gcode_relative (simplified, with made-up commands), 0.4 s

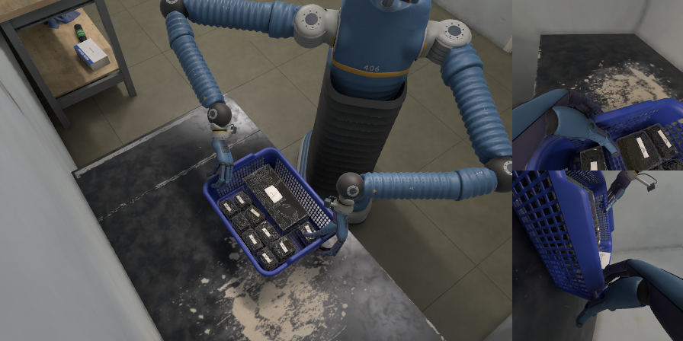R 585 -516 105, 50 -35 -79, 70 70 14, 53, tips 15 7 144, 23 75 142, 6 75 142, -11 75 137. L 764 -132 101, 28 -67 -69, -66 -66 37, 52, tips 15 -7 144, 23 -74 142, 6 -74 142, -11 -74 137. Camera 1334 -234 1426, -52 -9 -85, -17 98 0

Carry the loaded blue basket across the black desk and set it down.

T1 G91 G1 X-0.6 Y-0.8 Z42.9 A0.0 B0.0 C0.0 S66.8
T1 M100 (thumb) 0.1 -4.5 -0.3
T1 M100 (index) 0.0 4.5 0.8
T1 M100 (middle) 0.0 4.0 0.0
T1 M100 (ring) 0.0 3.0 0.0
T2 G91 G1 X-3.1 Y7.2 Z44.4 A0.0 B0.0 C0.0 S64.9
T2 M100 (thumb) -1.0 2.1 -0.6
T2 M100 (index) 0.0 -4.2 0.0
T2 M100 (middle) 0.0 -4.4 0.1
T2 M100 (ring) 0.2 -4.9 0.1
